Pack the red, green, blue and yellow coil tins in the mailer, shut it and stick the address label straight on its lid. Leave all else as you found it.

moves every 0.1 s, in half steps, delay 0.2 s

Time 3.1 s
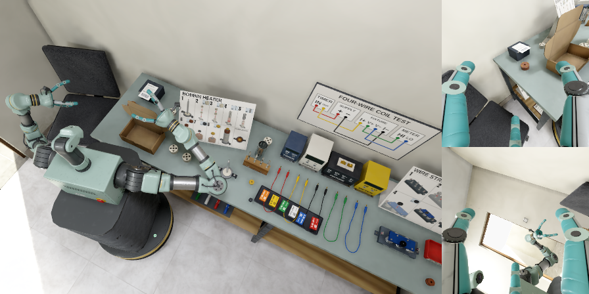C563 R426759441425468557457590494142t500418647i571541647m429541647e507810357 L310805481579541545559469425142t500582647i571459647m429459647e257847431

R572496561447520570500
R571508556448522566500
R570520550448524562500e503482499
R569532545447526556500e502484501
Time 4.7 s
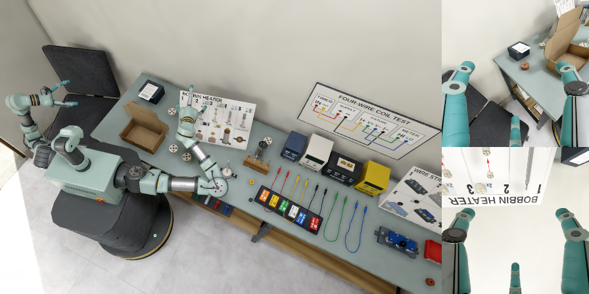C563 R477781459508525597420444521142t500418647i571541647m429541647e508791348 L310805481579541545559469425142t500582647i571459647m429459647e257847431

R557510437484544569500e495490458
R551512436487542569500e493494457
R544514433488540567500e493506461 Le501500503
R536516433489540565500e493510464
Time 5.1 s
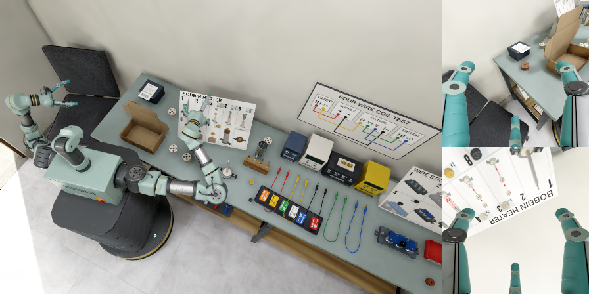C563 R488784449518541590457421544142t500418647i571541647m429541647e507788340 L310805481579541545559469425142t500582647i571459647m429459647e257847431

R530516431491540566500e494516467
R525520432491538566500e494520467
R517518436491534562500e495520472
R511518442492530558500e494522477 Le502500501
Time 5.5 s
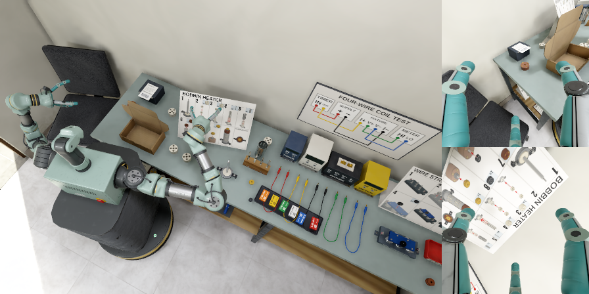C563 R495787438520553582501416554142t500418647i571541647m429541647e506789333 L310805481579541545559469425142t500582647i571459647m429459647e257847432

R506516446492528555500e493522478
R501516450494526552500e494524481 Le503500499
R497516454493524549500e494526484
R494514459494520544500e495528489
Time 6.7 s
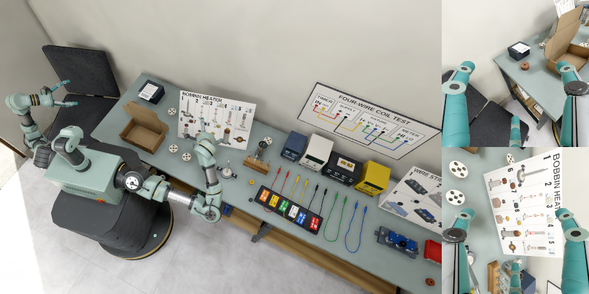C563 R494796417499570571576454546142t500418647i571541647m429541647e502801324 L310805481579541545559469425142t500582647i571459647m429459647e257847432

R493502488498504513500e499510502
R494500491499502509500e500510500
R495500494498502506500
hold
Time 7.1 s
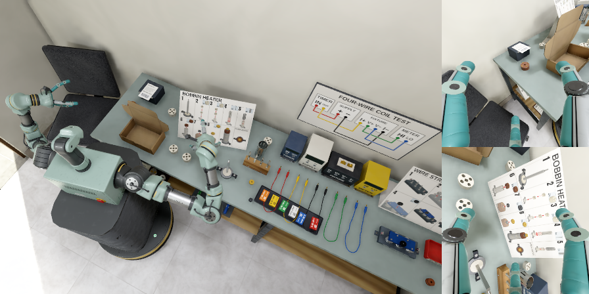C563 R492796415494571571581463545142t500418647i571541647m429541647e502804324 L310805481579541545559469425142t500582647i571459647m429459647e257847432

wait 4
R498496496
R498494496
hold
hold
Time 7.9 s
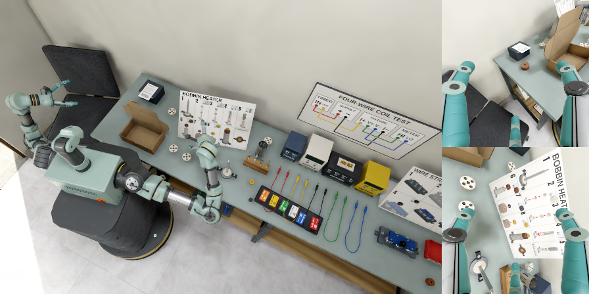C563 R492797414492571570582465545142t500418647i571541647m429541647e502804324 L310805481579541545559469425142t500582647i571459647m429459647e257847432

hold
R507490483500508500500
R518484466499516502500
R530474445496528502500
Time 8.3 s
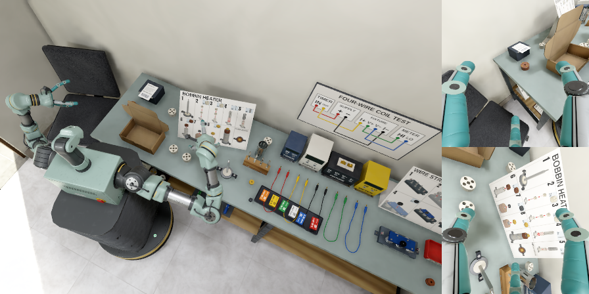C563 R492796414493571570582465545142t500418647i571541647m429541647e502804324 L310805481579541545559469425142t500582647i571459647m429459647e257847432

R537468431496536502500
R544460418494546501500
R548458412494552501500e491486474
R548458412493554503500e488472468
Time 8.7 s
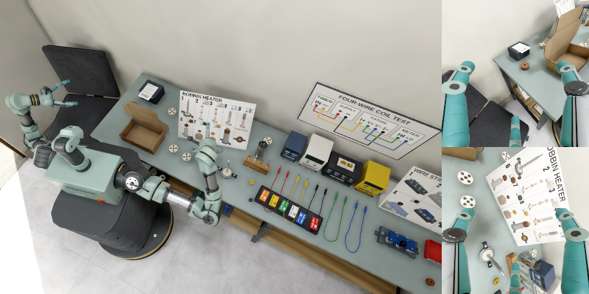C563 R497792405503572569589466531142t500418647i571541647m429541647e501804321 L310805481579541545559469425142t500582647i571459647m429459647e257847432

R546462415493552503500e482460459
R540466423494546501500e476454450
R535468432493542500500e472452445 Le500498500
R529472440496536499500e471454446
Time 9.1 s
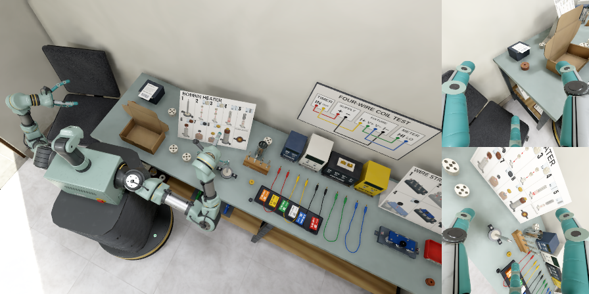C563 R506786390522575563595469504142t500418647i571541647m429541647e498801315 L310805481579541545559469425142t500582647i571459647m429459647e257847432

R526474448496530499500e471456454 Le500500500
R519478458498522499500e473464462
R517482465498516499500e479474471
R510488478498510499500
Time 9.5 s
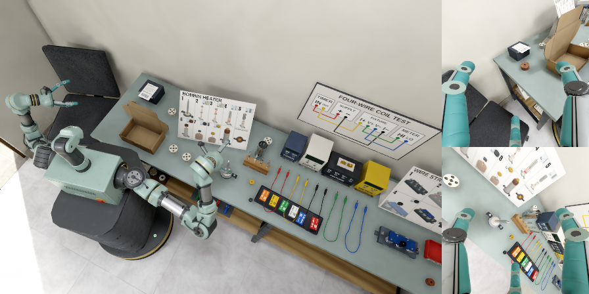C563 R511782380534576555594468485142t500418647i571541647m429541647e493793306 L310805481579541545559469425142t500582647i571459647m429459647e257847432

R505494489500506500500
hold
hold
hold
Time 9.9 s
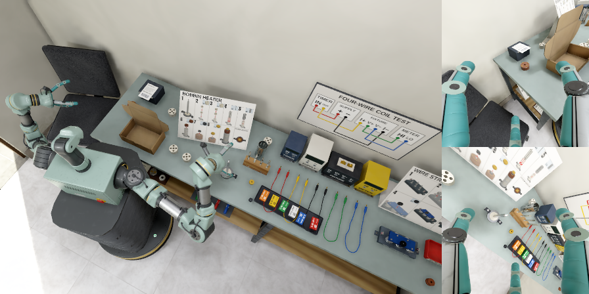C563 R513780377538577552593468480142t500418647i571541647m429541647e490789302 L310805481579541545559469425142t500582647i571459647m429459647e257847432

R498496496
R498490496e500492500 L499490497e501492498
R499476497e500478500 L499476497e501478498
R498460499e500462500 L498460499e501462498
R498444499e502446501 L498444499e499448502
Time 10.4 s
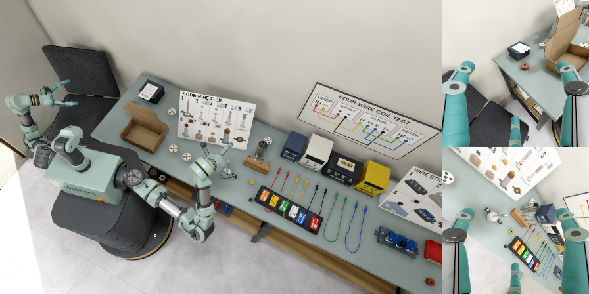C563 R513780377538577552593468480142t500418647i571541647m429541647e490789302 L310805481579541545559469425142t500582647i571459647m429459647e257847432

R498432499e501434503 L498432499e495436507
R498434499e501436503 L499434497e497438505
R498438499e501440503 L498438499e498442503
R498444499e502446501 L498444499e500448500
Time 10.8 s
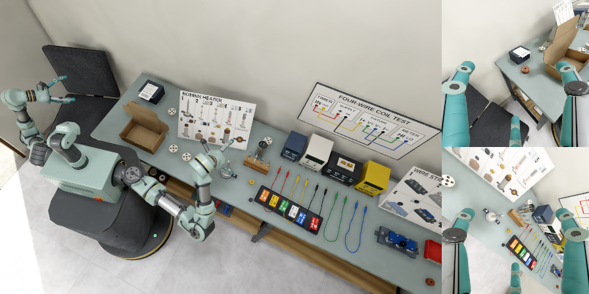C563 R513771377538577552593468480142t500418647i571541647m429541647e490781302 L310795481579541545559469425142t500582647i571459647m429459647e257839432

R499444497e502446501 L498444499e500448500
R499444497e502448501 L499446497e500448500
R498446496e502450501 L499448497e501450498
R497448498e500450500 L499448497e501450498
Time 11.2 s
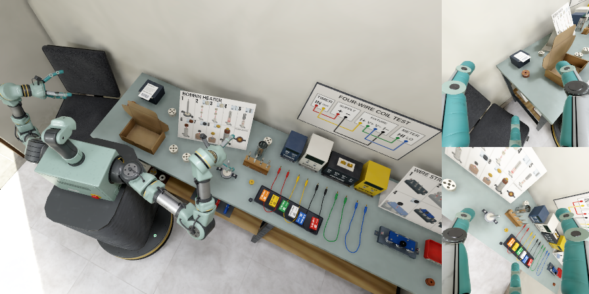C563 R513761377538577552593468480142t500418647i571541647m429541647e490771302 L310786481579541545559469425142t500582647i571459647m429459647e256829433

R498452499e500452500 L498450499e502452497
R498460499e498460499 L497460498e506460492
R499474497 L497476498
hold
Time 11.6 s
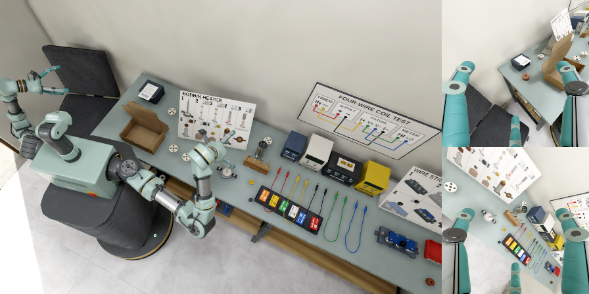C563 R513753377538577552593468480142t500418647i571541647m429541647e490763302 L310777481579541545559469425142t500582647i571459647m429459647e256820433

hold
hold
hold
hold
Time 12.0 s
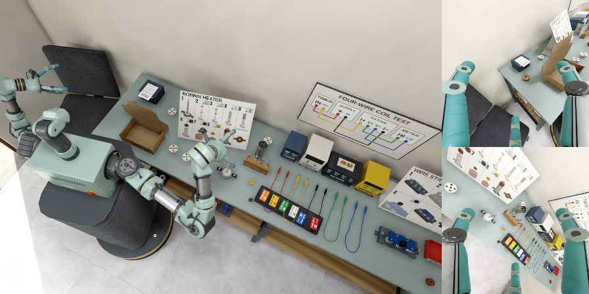C563 R513751377538577552593468480142t500418647i571541647m429541647e490760302 L310776481579541545559469425142t500582647i571459647m429459647e257818431

B500499500
B499495499
B497488497
B495481495
R507502493 B493474494
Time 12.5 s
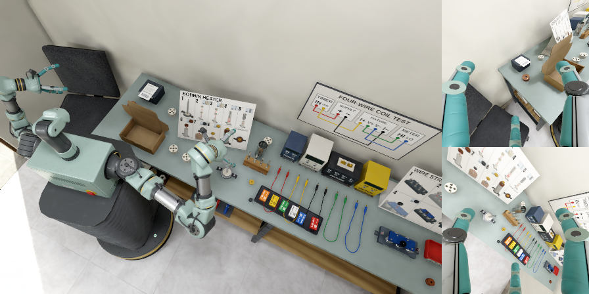C563 R514750377538577552593468480142t500418647i571541647m429541647e491760301 L310776481579541545559469425142t500582647i571459647m429459647e258817431

B492468493
B490462491
B488457489
B487451488
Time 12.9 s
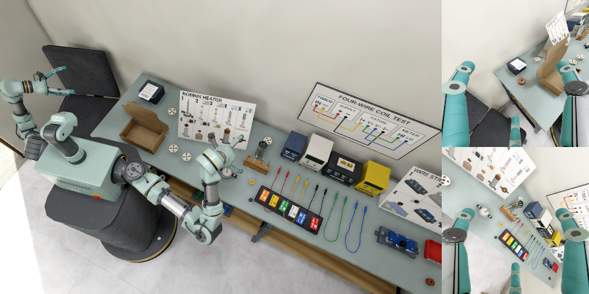C563 R523750369539577551592468478142t500418647i571541647m429541647e499760294 L321776476580540544557469424142t500582647i571459647m429459647e268817428

B486446488
B485442487
L505496496 B484439485
B483435484
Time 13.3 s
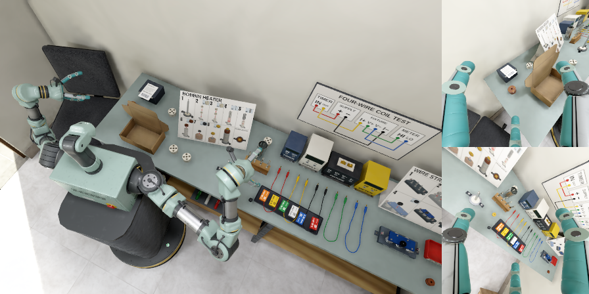C563 R541750354540577550591468475142t500418647i571541647m429541647e515760279 L343776468582540541555469422142t500582647i571459647m429459647e289817421

B482433484
B482431484
B481430483
B481429483
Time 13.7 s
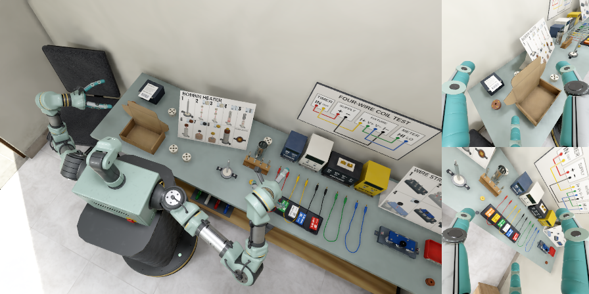C563 R565751332542577548590468471142t500418647i571541647m429541647e535760259 L373776455583541538551469420142t500582647i571459647m429459647e316817411

B481429483
B482430484
B482431484
B482433484
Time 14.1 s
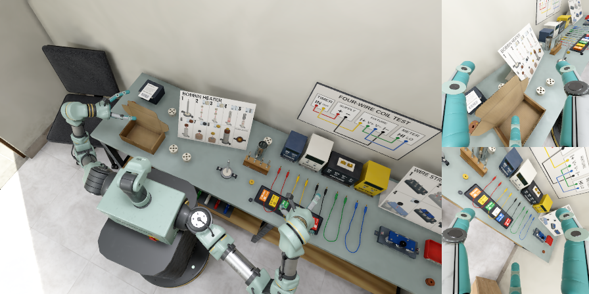C563 R591751307545577546589468467142t500418647i571541647m429541647e557760236 L404776439585541533547469417142t500582647i571459647m429459647e345817398

B483436484
B484440486
B485444487
B486448488
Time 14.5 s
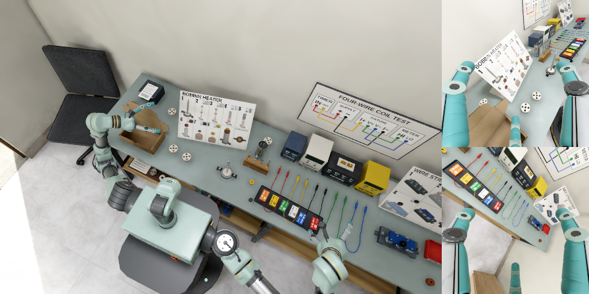C563 R614751282547577544587468463142t500418647i571541647m429541647e576760213 L434775422586541529543469415142t500582647i571459647m429459647e372817384

B488453488
B489458490
B490464491
B492470493
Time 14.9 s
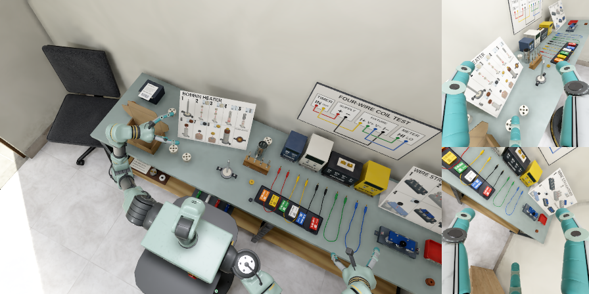C563 R631751261548577542586468459142t500418647i571541647m429541647e591759194 L456775409588541526540469414142t500582647i571459647m429459647e393817373

B494476495
B496483496
B498490497
hold
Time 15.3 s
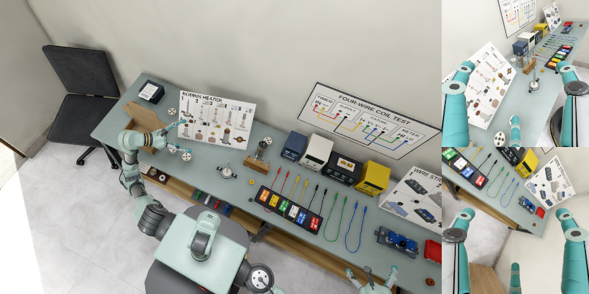C563 R640751249549577541585468458142t500418647i571541647m429541647e599759182 L469775400588541524538469413142t500582647i571459647m429459647e405817365

hold
hold
hold
hold
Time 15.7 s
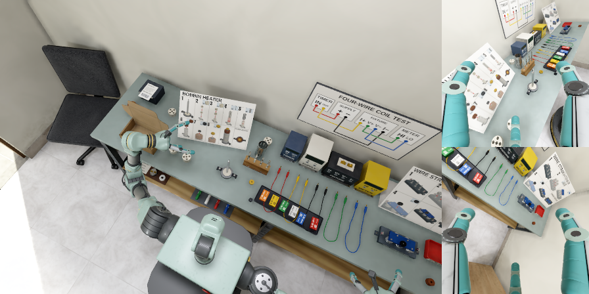C563 R642751247549577541585468457142t500418647i571541647m429541647e601759180 L471776399588541524538469413142t500582647i571459647m429459647e408817364

hold
hold
hold
hold
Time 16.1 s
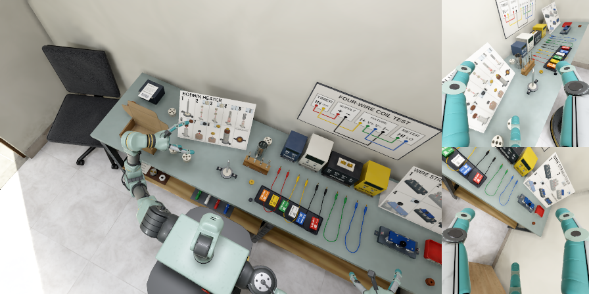C563 R642751247550577541585468457142t500418647i571541647m429541647e600760180 L471776398588541524538469413142t500582647i571459647m429459647e408817364

R495510511500492500500t500506500i495497500m505497500 L515488493496506492500t500494500i495503500m505503500
R493526524500484500500t500512500i490494500m510494500 L532476485491512482500t500488500i489506500m511506500
R491546542502474501500t500511500i490494500m510494500 L554460474484520470500t500488500i490506500m510506500
R489560555502466501500t500509499i491495499m509495499e519556518 L566448467478524461500t500491500i491505500m509505500e604522532
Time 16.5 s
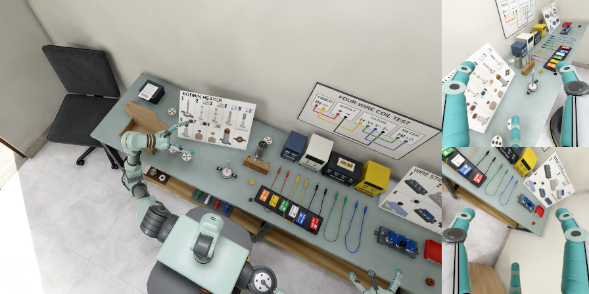C563 R642751247549577541585468458142t500419647i570540647m430540647e601760180 L472775398589540523537468413142t500581647i570460647m430460647e408818365

R484576569502456501500t500506500i491495500m509495500e521568522 L571436459470528455500t500494500i490506500m510506500e628520536
R481588581503446499500t500505500i490495500m510494500e519574525 L569426455465532452500t500495500i490506500m510506500e643516535
R477600591503438499500t500506500i490494500m510494500e516574526 L560420454459534450500t500495500i491506500m509506500e649508530
R476604595503432499500t500507500i490494500m510494500e517568528 L550416455455536452500t500494500i490506500m510506500e652502522
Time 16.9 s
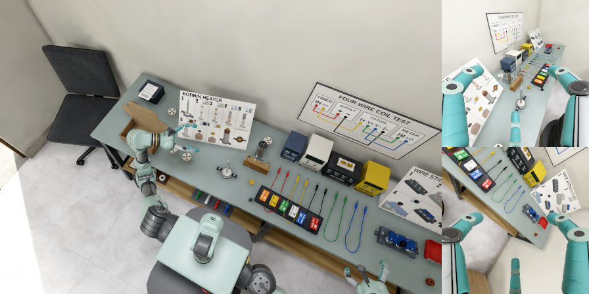C563 R640761256540577550591469474116t500433647i557533647m443533647e603768182 L482767393597523508518452414117t500567647i557467647m443467647e423821370

R474606598501428498500t500508500i496498500m504498500e519558532 L538416458453536456500t500493500i492505500m508505500e650492515
R473606600501428498500t500508500i496498500m504498500e525546539 L530416463452536457500t500492500i496502500m504502500
R473608600501428498500t500508500i497498500e527532538 L520418470448534459500t500491500i497501500m503501500
R472608602501428498500t500499500i494496500m506497500e536516544 L513420477446536463500t500499500i499500500m501500500
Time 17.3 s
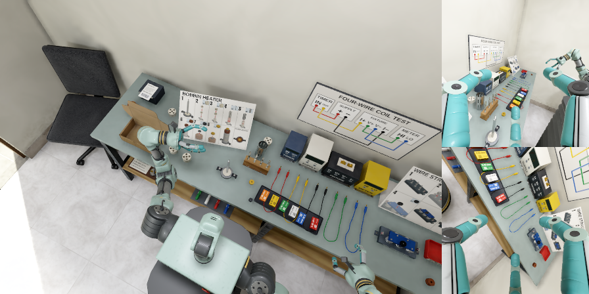C563 R636778273519576562595469509094t500441647i546527647m454526647e606780187 L492753385599495485486431429094t500560647i545474647m455474647e448821374

R470608601499428497500t500512499i479488496m521488496e544498549 L506422485444536464500t500494500i486508498m514508498
R468606599499428497500t500503500i500500499m501500500 L503424492444536469500t500500499i499501500m501501500
R469604598498430496500i501501500m499500500e565438568 L500428500443536470500t500496500
R472600595498432496500i511506501m489506501e573402581 L497432508443538473500t500498500
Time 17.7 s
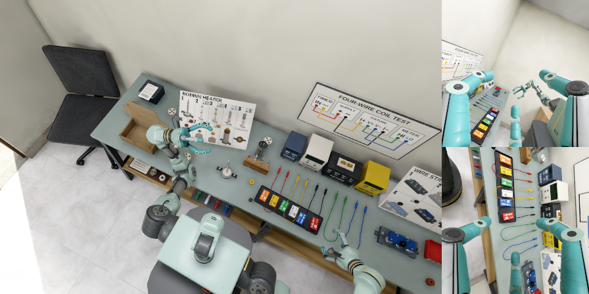C563 R631797290492576565582468547078t500447647i538522646m461523646e612784194 L495739381590467472457420458083t500554647i541476647m459476647e472817374

R475596587498438496500i506503501m494503500e575386600 L495438514442538475500i503498500m497498500
R475592582498444496500e571388619 L495442521441540477500
R477584576498450499500e561416631 L497446529440540478500e561468479
R478572567498456499500e549448630 L497454532443538480500e575454471
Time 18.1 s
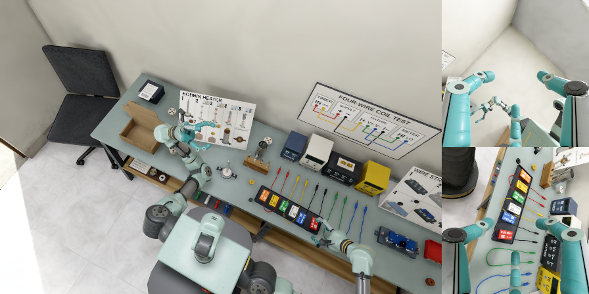C563 R626814307469577555556468576081t500450647i542524646m458524646e623771206 L495727381576443469439420497081t500550647i542476647m458476647e490809371

R482550548500470500500e532482592 L497468525460526487500
Re514492553 L498482511478514493500
R493506507
hold
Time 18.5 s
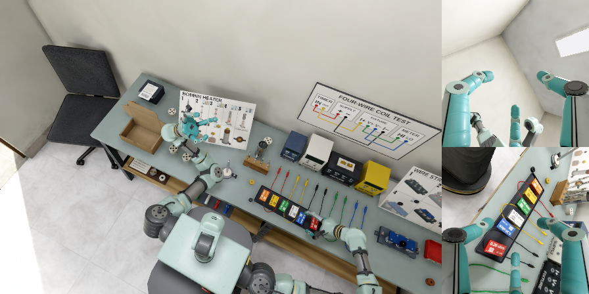C563 R622827318456578544533469589084t500450647i543525647m457525646e632760226 L495718387563426475435433535082t500549647i542476647m458476647e503802367

hold
hold
hold
L497498501
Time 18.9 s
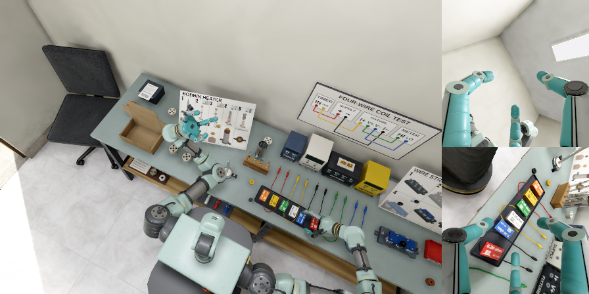C563 R621828319455578544532468589084t500450647i543525647m457525646e632760228 L495718387562425477435435539082t500549647i542476647m458476647e504801366

L494496498
hold
hold
hold
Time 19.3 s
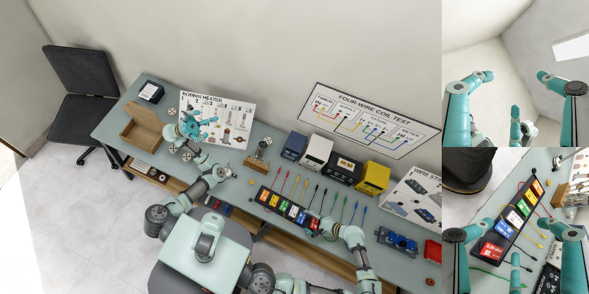C563 R622829319455578544532468589084t500450647i543525647m457525646e632760228 L495718387562425477435435539082t500549647i542476647m458476647e504801366

hold
R494514515498490499500e508506537 L500488517479514495500e506506492
R487532533497480498500e515512566 L503478534460526492500e511512483
R485544543497474498500e517520585 L509474550445536489500e516514477
R485542543498476499500 L515478556440540488500e513520475
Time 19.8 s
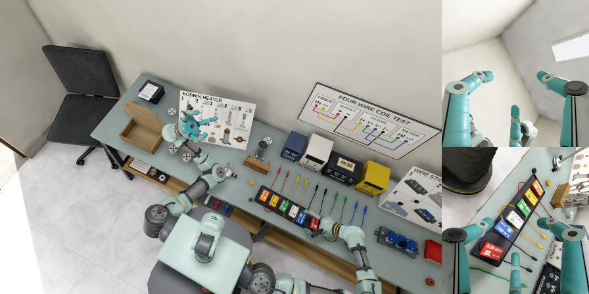C563 R622829320455578543531468590084t500450647i543525647m457525646e633760229 L494717388561424477435436541082t500549647i542476647m458476647e504801366

R486534534500480500500 L518484558439540487500e509526472
R486526527500484500500 L521490558437540489500e504530473
R491514516 L525496559438542491500e500532476
R494504508 L531502560438542491500e495532479
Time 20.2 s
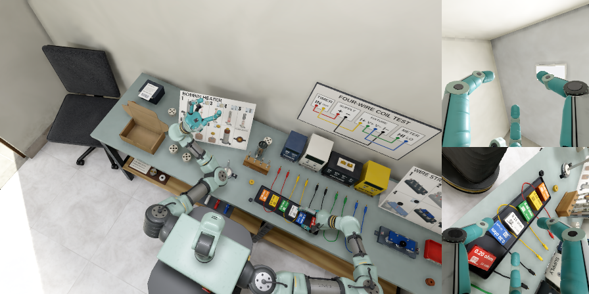C563 R620837326449579535518470594084t500450647i543525647m457525646e635763242 L497713397553416492445458572082t500549647i542476647m458476647e506803362

L540510562437542493500e491536482
L546518560437540496500e487538484
L553524558437540496500e484536484
L556530556436540498500e477536487
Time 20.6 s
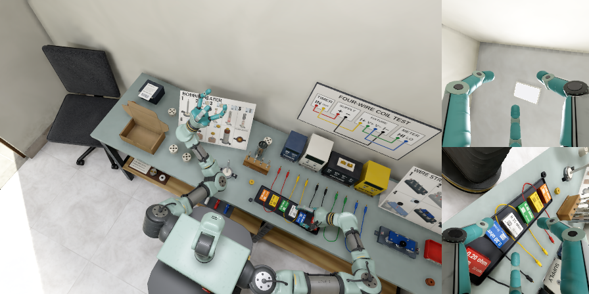C563 R619839329448579533514470594084t500450647i543525647m457525646e635763246 L503714408549414511464491593082t500549647i542476647m458476647e505809359

L563538550438540499500e474536489
L568544546437540500500e471534492
L574552541437538503500e472532495
L577556536436538505500e472528498
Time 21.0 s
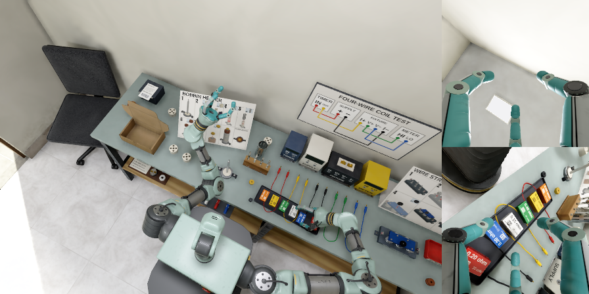C563 R619839329448579533514470594084t500450647i543525647m457525646e635763246 L513719419553420529487527596082t500549647i542476647m458476647e502815357

L581564526435538506500e471526500
L583568520435538506500e470522501
L585574510436536509500e473520501
L587578501434536511500e477516501
